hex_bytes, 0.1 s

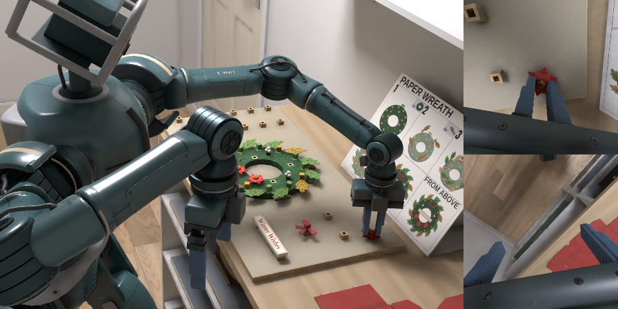R -10 628 790, 0 100 0, 30 0 96, 110. L 350 895 1240, 1 100 0, 100 -1 -5, 17. Base. Camera 1778, 2 50 87, 100 -3 0

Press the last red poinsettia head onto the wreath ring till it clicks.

8008008008008008000007FE7FF80E800800800DF9800800800
